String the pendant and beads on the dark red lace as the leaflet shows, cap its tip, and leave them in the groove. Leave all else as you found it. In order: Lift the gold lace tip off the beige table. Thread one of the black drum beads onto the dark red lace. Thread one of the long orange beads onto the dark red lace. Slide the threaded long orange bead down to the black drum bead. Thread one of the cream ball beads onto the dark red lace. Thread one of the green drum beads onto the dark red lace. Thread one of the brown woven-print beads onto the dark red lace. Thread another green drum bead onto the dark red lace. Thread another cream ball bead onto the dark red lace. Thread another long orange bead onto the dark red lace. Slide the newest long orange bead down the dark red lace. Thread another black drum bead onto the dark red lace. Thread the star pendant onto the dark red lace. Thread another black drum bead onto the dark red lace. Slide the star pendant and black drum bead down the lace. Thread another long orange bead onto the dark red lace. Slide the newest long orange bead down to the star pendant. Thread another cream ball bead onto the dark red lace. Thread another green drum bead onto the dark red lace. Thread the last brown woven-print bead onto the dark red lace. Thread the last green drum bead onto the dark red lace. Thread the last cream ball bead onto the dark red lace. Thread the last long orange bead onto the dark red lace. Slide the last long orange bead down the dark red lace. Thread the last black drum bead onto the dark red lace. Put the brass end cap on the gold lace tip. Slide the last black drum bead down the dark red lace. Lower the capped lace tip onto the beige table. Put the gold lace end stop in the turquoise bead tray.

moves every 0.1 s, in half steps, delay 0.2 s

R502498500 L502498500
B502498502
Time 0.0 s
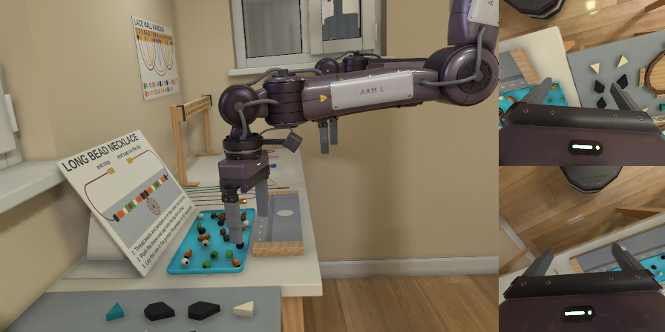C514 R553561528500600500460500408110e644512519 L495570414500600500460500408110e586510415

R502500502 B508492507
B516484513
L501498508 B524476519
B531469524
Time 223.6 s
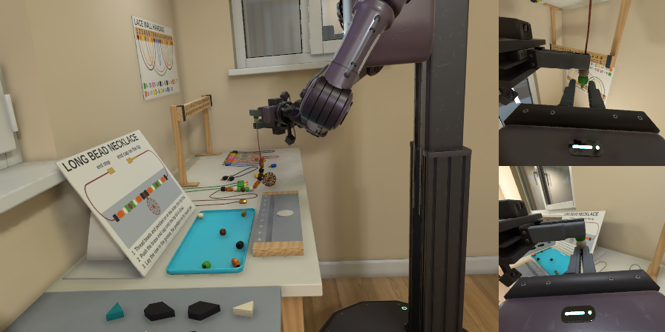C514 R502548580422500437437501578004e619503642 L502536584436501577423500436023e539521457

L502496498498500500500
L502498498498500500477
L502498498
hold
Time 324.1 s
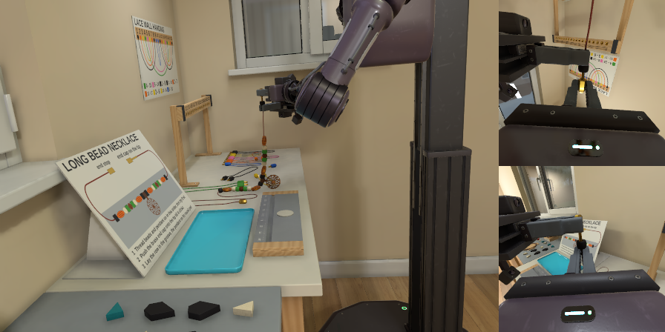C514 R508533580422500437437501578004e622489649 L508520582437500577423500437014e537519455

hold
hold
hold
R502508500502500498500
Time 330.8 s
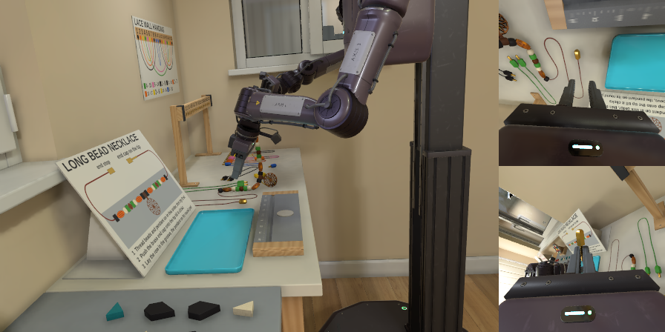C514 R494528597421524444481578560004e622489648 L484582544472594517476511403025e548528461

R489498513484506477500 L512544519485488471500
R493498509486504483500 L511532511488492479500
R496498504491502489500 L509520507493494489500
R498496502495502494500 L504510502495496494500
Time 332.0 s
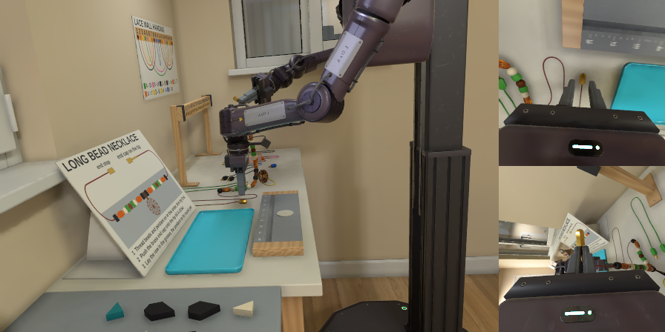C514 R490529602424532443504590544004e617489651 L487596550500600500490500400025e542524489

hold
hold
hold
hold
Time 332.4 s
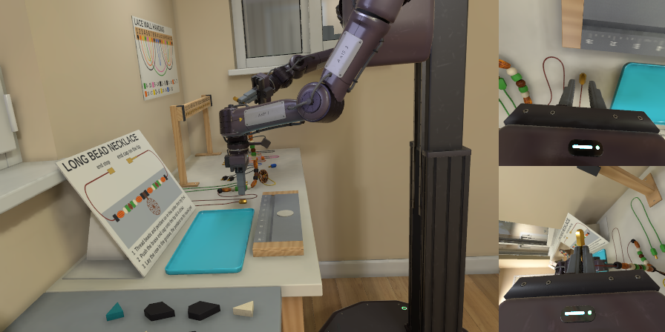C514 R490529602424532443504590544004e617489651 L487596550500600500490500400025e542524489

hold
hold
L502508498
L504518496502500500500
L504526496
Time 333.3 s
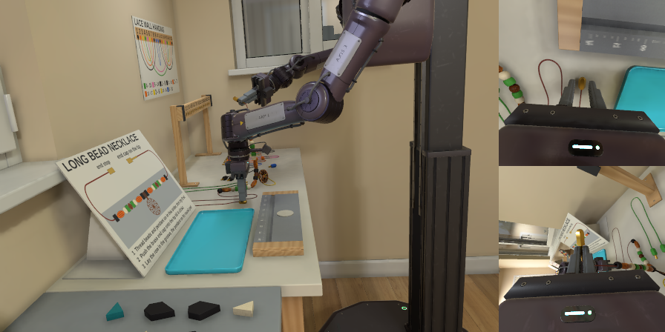C514 R490529602424532443504590544004e617489651 L487602549500600500490500400025e541524488

hold
hold
L502498498500500500483
hold
hold
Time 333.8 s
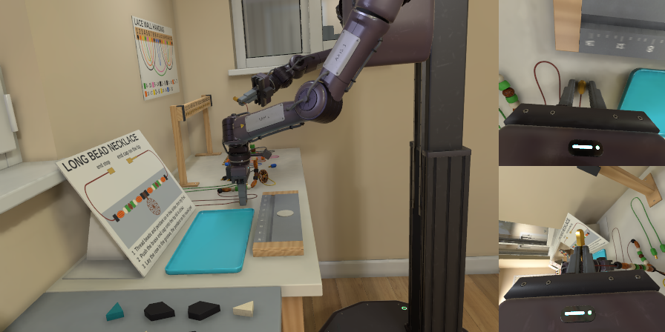C514 R490529602424532443504590544004e617489651 L488605549500600500490500400025e541524487

hold
hold
hold
hold
hold
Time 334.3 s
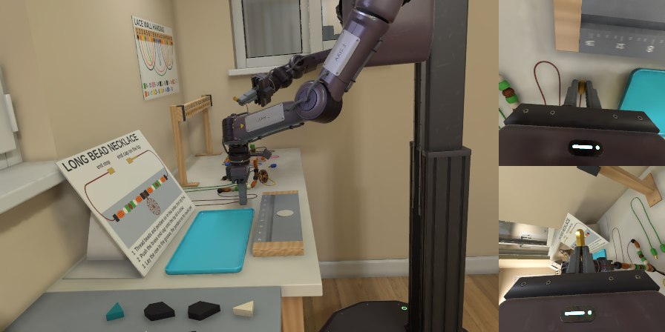C514 R490529602424532443504590544004e617489651 L488605549500600500490500400014e541524488

R502494498e494492505 L502494500e490490503
R502482498e494480505 L502482500e490478503
R504466498e496468502 L500466498e494464505
R504452498e498458502 L502454498e498458504
R504446498e496458502 L504448498e500458502
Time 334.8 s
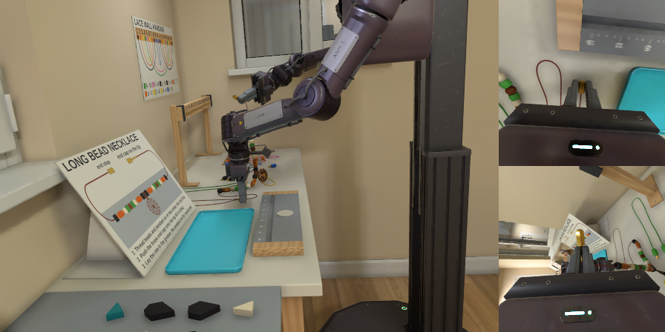C514 R490526602424532443504590544004e617487651 L487602549500600500490500400014e540522487

R504452498e496460502 L504452498e498458502
R502458498e496460502 L502458496e496458504
R502460498e494460503 L502462498e496458504
R502460498e494462503 L502462498e496458504
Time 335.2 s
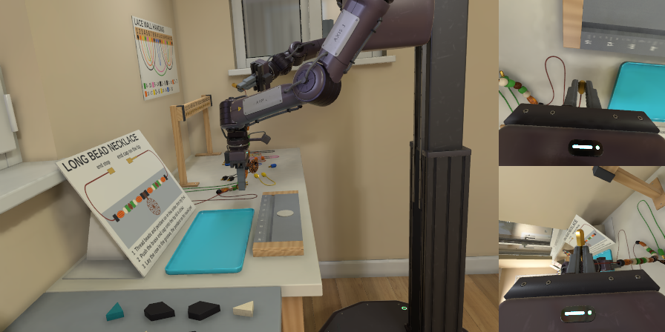C514 R490516602424532443504590544004e617478651 L488592549500600500490500400014e540513487

R502466498e494462501 L502466498e496458504
R504480498e492470501 L502478498e494464505
hold
L502498498
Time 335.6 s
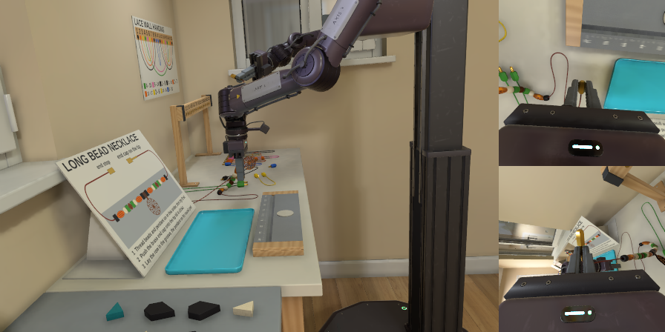C514 R490508602424532443504590544004e617469651 L487584549500600500490500400014e540504487

hold
hold
hold
hold
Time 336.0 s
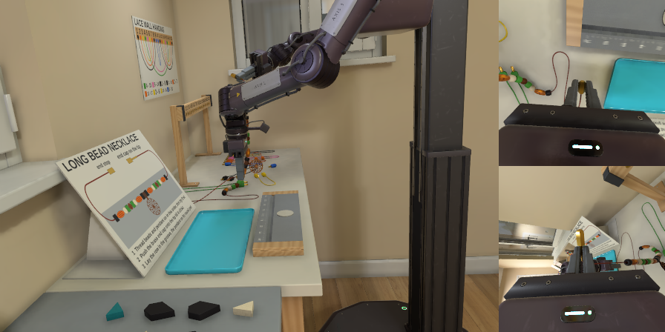C514 R490508602424532443504590544004e617468651 L487584549500600500490500400014e540502488

R502496498498500498500 L501494490502500502500
R502498498496502496500 L500490478502500504500
R502500498495504494500 L498482460505500506500
R504500498493504493500 L495474444507500507500
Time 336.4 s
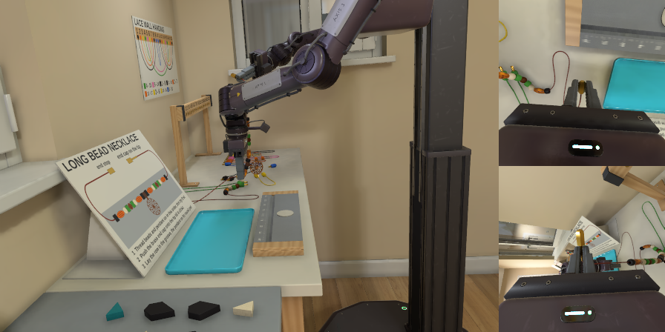C514 R490508602424532443505590543004e617468651 L487584548499600501490501400014e540503486

R504500498489506489500 L493468424507498511500
R504500500487508485500 L490462413506498516500
R504502500487508485500 L489458407506500518500
R504502500487508485500 L489456407506500518500
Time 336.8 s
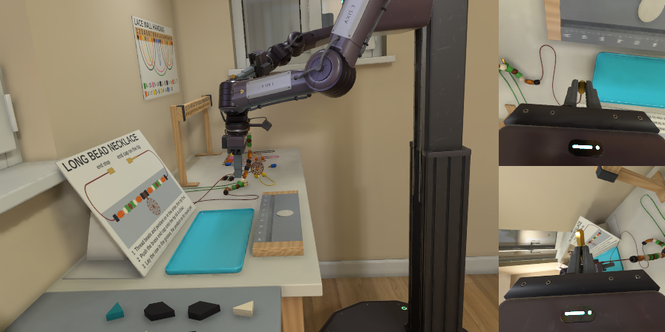C514 R490509602425533443514592536004e617468651 L486578534491599506491505401014e546507474

R502502500486510483500 L489454405504498516500e526494421
R502502500486510483500 L487454405502498518500
R504502500487508485500 L487454403498500518500
R506502499486508483500 L489452403498500518500
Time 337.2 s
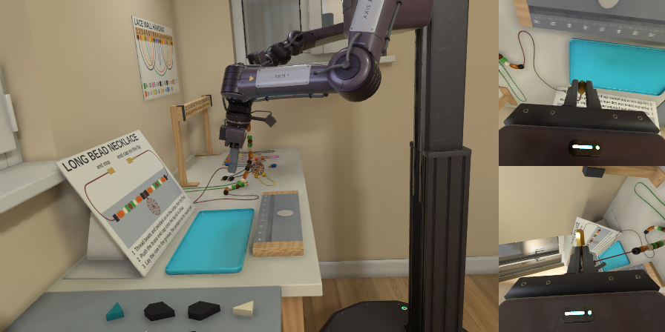C514 R490510602425537445527593525004e617469650 L482567513478597509491507401014e554508456

R506502499486510483500 L489452403496498518500
R504502498484510483500 L489452403494498519500
R504504498484510483500 L489452403492500519500
R504504500486508483500 L487450403490500517500
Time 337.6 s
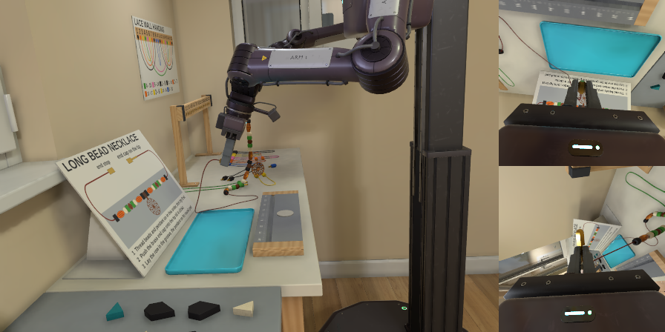C514 R491511603426540446540591512004e617470650 L479557492464593506491503400014e561503438

R506502499486508483500 L489450403487500515500
R504502500484510483500 L491452402485500515500e524436433
R506502497484510483500 L490452400483500516500e524430435
R506502499484510483500 L492450400483502514500
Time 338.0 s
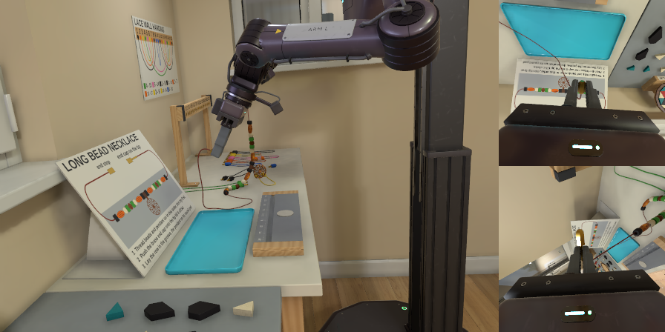C514 R491512603428543446552585498004e616471650 L476546470452588499490493401014e568493422

R506502499484510483500 L494450400481502512500
R506502499484508483500 L494452400479502512500
R506502499486508483500 L497454408481500510500
R506502499487508485500 L498456416480500506500
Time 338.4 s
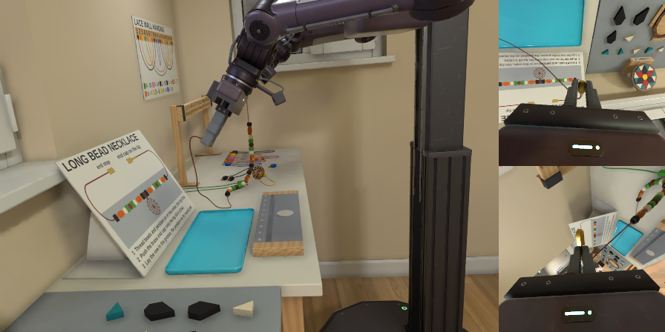C514 R492513602429546446562577484004e616472649 L474536448444582488490479403014e573476408

R506502499487510485500 L498456414480502506500e525452486
R506502497484510483500 L499454408478502506500e546494500
R508500497484510483500 L504454401476500504500e551514505
R510502497484510481500 L504450397476498504500e545516508
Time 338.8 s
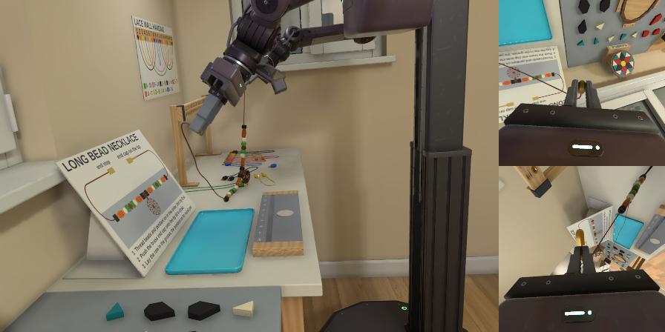C514 R493514602431548446570566471004e615473649 L473526429439576477490464407014e577458401

R514502495484510481500 L506452397476498502500e537512508
R518502494484510481500 L506454397478498500500e529508507
R523504492482510482500 L508454399478496500500e523504506
R529508487482510482500 L510456401480496498500e517504504
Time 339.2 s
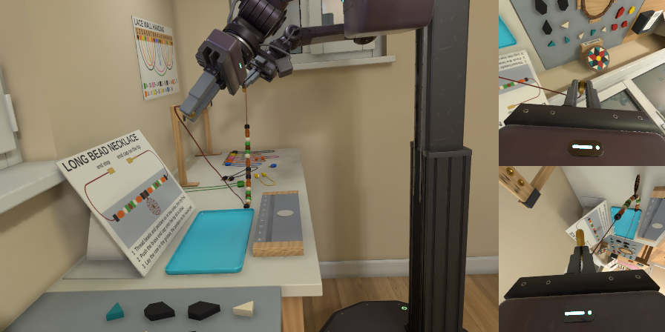C514 R495514601434551445575551458004e615473649 L473516406438569464491448415014e589462403

R535516485482510482500 L514458400482496498500e515514509
R541526484482510480500 L516460400482494498500e513518509
R544536482482510480500 L522462399483494496500
R546544479482512480500 L526466399487492493500
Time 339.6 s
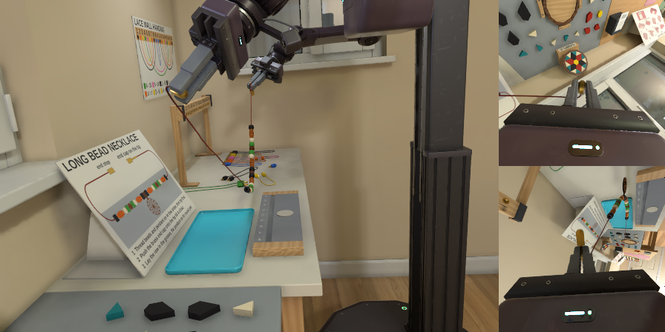C514 R501517598437553442577533446004e619475647 L475506383440564452492436423014e594464405

R550554477480512478500 L531472401489492493500
R552560477480512478500 L535474402491490493500e500488496
R552562477480512478500 L543482403493490493500e502486496
R554566477480512478500 L549488405491490491500e502504502
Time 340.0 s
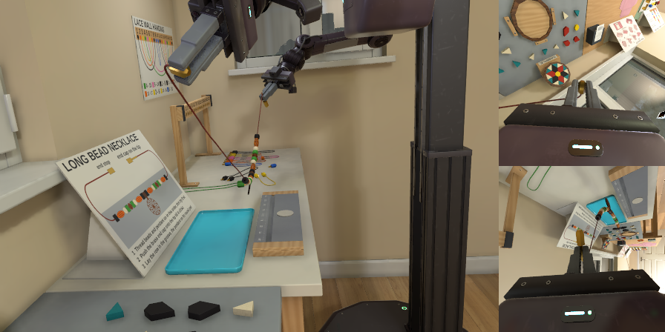C514 R511528593441554440576511435004e625478641 L481500361446562443493430429014e596466405

R552566477478512476500 L556498412491490491500e507516507
R550562477478514476500 L563508422493490493500e515512509
R544554482480514476500 L566518433495490492500
R537544484480512476500 L563522446495492494500e521520514
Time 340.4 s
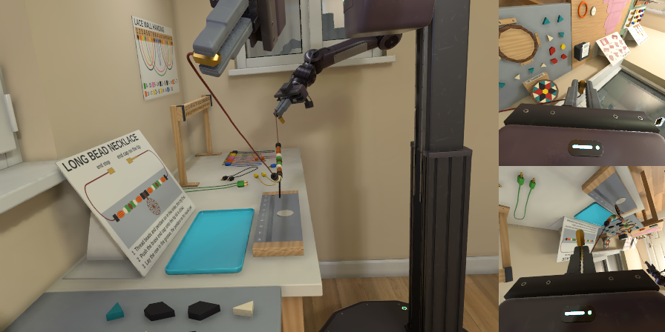C514 R522543587445554437569487429004e631480635 L492499340455563436493426433014e597466406

R525530490482510480500 L555522463496494496500e520526516
R516516494484510483500 L542518476496494496500
R510508497489506487500 L527512487
R506502499493504493500 L516506496
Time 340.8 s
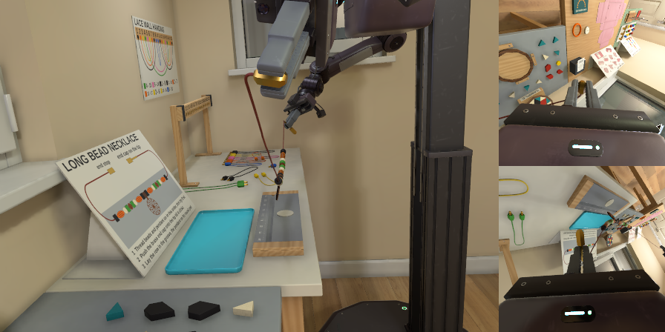C514 R529552584447553434558465426004e634483631 L505504328461562432494425434014e601470408

R502500502496502496500 L508500499500498500500
hold
hold
hold
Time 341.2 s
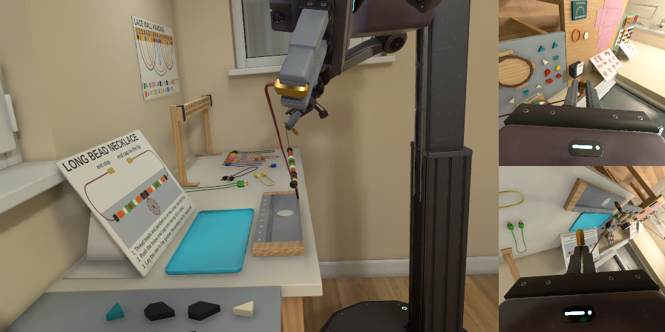C514 R530552583449553432554458427004e634484630 L507506327463562431494424435014e603470409

hold
hold
R502498504 L503496506
hold
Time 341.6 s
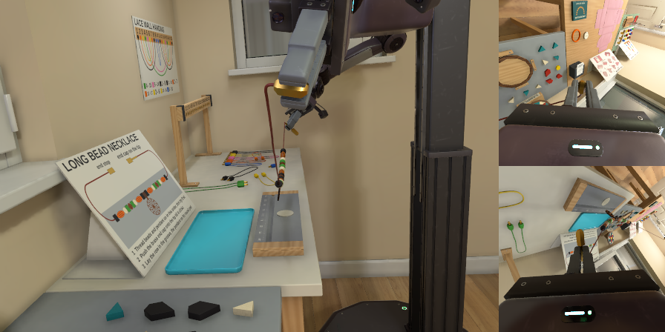C514 R530552583449553432554458427004e633484630 L507506327463563431494425435014e603470409

R502500504 L502496504
hold
hold
hold
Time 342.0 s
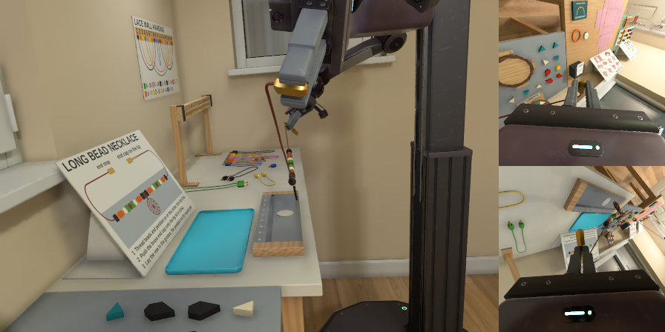C514 R530552584449553432554458427004e633484631 L507506327463563431494425435014e603470409

hold
hold
hold
hold
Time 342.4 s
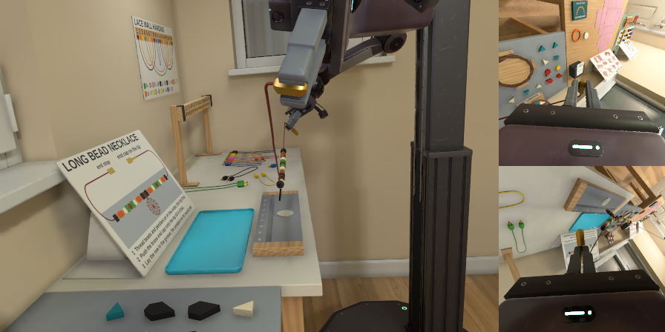C514 R530552584449553432554458427004e633484631 L507506327463563431494425435014e603470409

hold
hold
hold
hold
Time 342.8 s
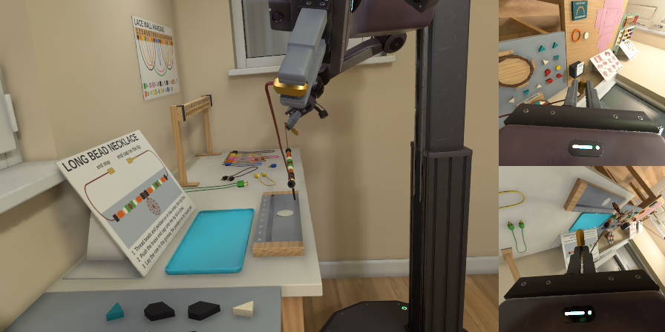C514 R530552584449553432554458427004e633484631 L507506327463562431494425435014e603470409

hold
hold
hold
hold
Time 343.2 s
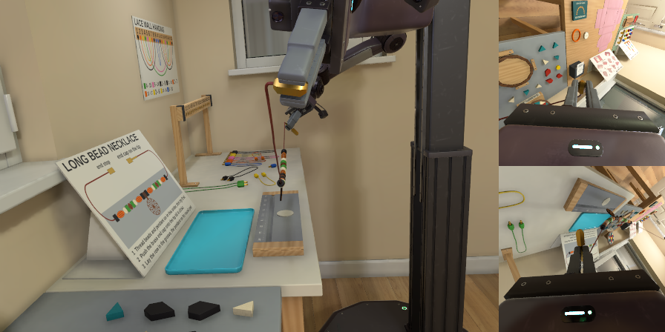C514 R530552584449553432554458427004e633484631 L507506327463562431494425435014e603470409

hold
hold
hold
hold
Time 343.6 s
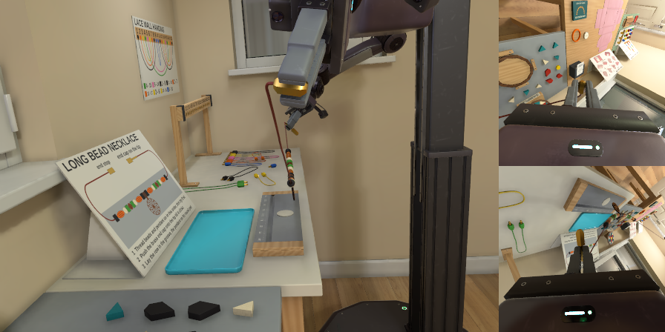C514 R530552584449553432554458427004e633484631 L507506327463562431494425435014e603470409

hold
hold
hold
hold
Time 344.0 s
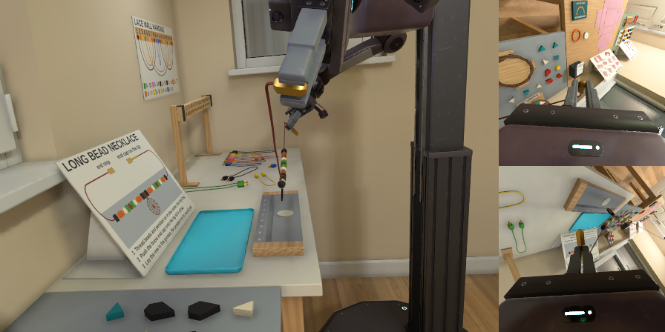C514 R530552584449553432554458427004e633484631 L507506327463562431494425435014e603470409

hold
hold
hold
hold
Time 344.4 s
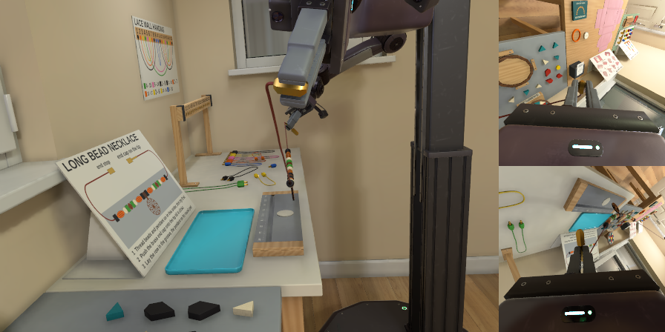C514 R530552584449553432554458427004e633484631 L507506327463562431494425435014e603470409

hold
hold
hold
hold
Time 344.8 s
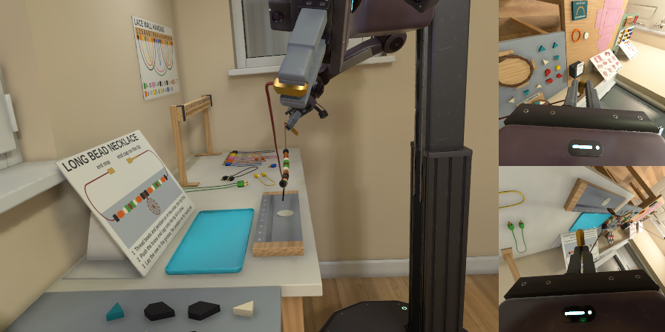C514 R530552584449553432554458427004e633484631 L507506327463562431494425435014e603470409

hold
hold
hold
hold
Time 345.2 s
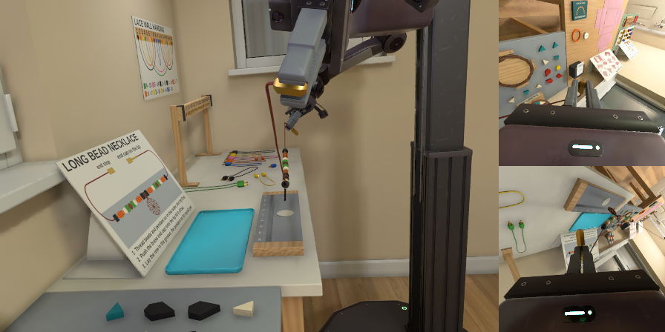C514 R530552584449553432554458427004e633484631 L507506327463562431494425435014e603470409

hold
hold
hold
hold
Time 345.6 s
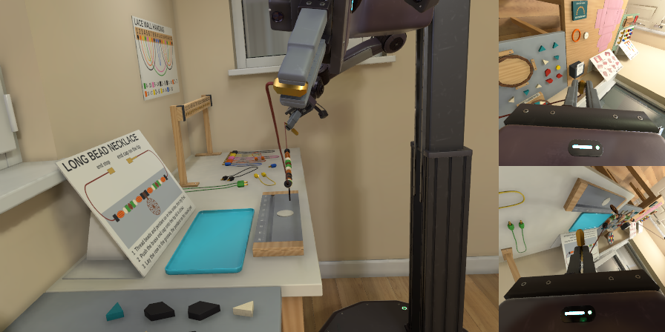C514 R530552584449553432554458427004e633484631 L507506327463562431494425435014e603470409

hold
hold
hold
hold
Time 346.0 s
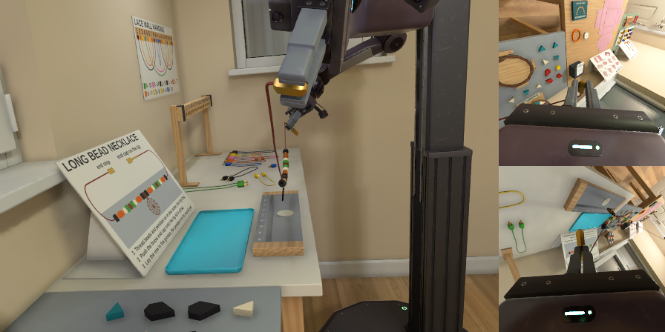C514 R530552584449553432554458427004e633484631 L507506327463562431494425435014e603470409

hold
hold
hold
hold
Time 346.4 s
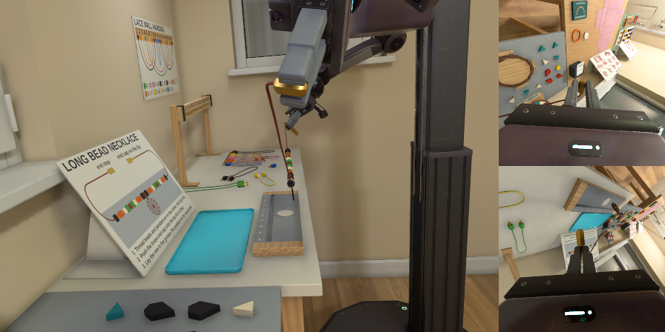C514 R530552584449553432554458427004e633484631 L507506327463562431494425435014e603470409

hold
hold
hold
hold
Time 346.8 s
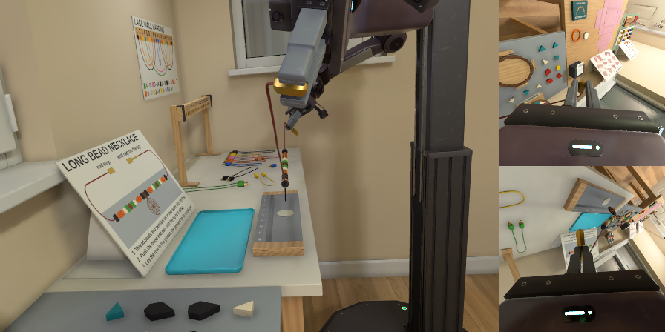C514 R530552584449553432554458427004e633484631 L507506327463562431494425435014e603470409

hold
hold
hold
hold
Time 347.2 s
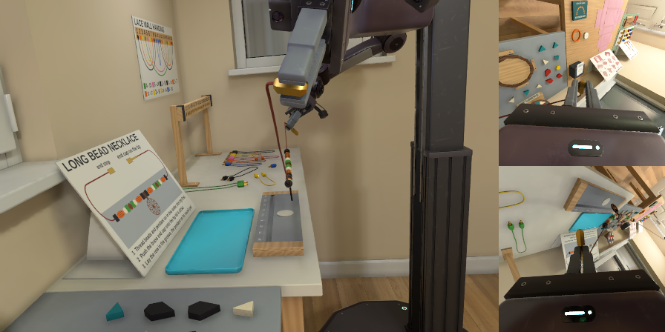C514 R530552584449553432554458427004e633484631 L507506327463562431494425435014e603470409

hold
hold
hold
hold
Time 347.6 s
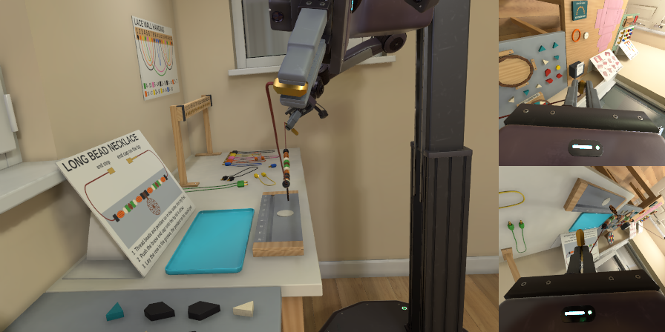C514 R530552584449553432554458427004e633484631 L507506327463562431494425435014e603470409

hold
hold
hold
hold
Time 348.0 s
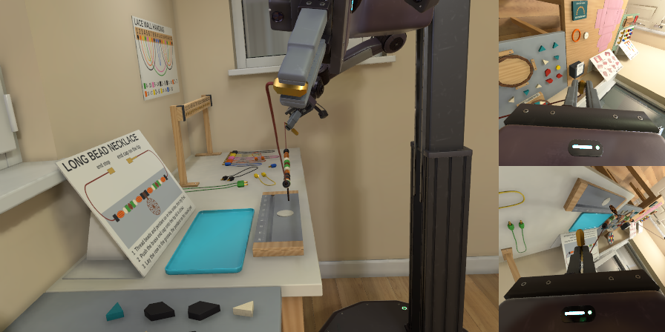C514 R530552584449553432554458427004e633484631 L507506327463562431494425435014e603470409

hold
hold
hold
hold
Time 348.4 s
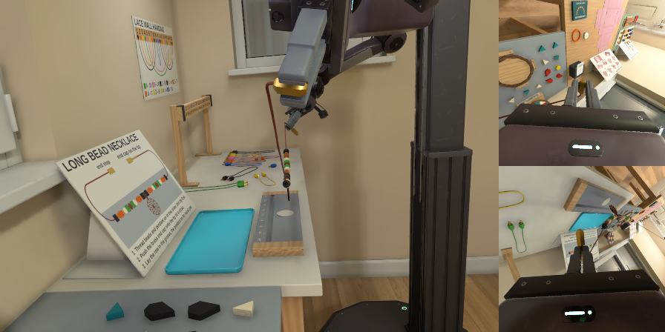C514 R530552584449553432554458427004e633484631 L507506327463562431494425435014e603470409

hold
hold
hold
hold
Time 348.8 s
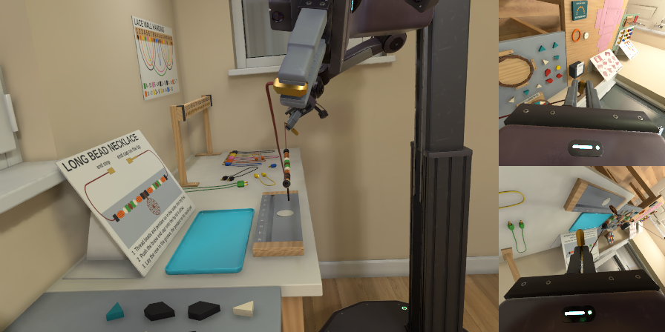C514 R530552584449553432554458427004e633484631 L507506327463562431494425435014e603470409

hold
hold
hold
hold
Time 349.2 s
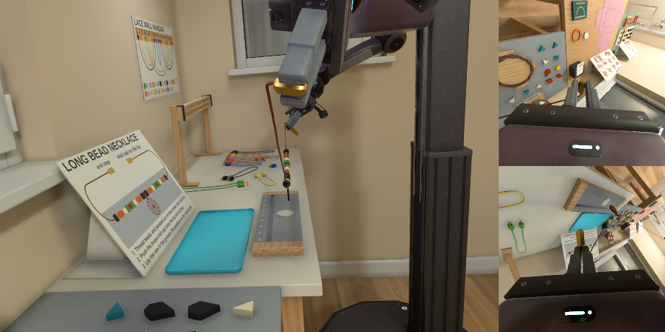C514 R530552584449553432554458427004e633484631 L507506327463562431494425435014e603470409

R502502502 L502500502
R504506502 L504504502
R506514501 L504508502
R506520501 L506514501
